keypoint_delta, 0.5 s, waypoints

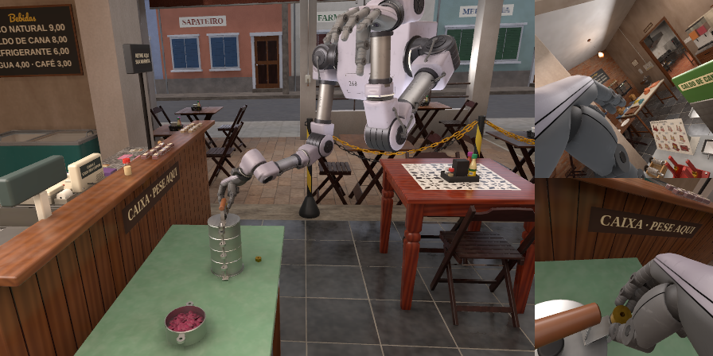R -182 577 1425, -19 96 -19, -69 0 72, 21, tips 15 29 124, 22 65 125, 5 65 125, -12 42 57, -28 40 51. L 165 13 836, -40 82 -40, 62 57 54, 96, tips 15 12 123, 26 -105 124, 5 -106 125, -16 -106 122, -40 -102 103. Base. Camera 1601, -1 31 95, 100 3 0

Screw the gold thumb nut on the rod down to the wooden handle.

R469501511578499521546499441t500498500i500502500m500502500r500500500l500500500 L500500500500500501500500501 B500500500
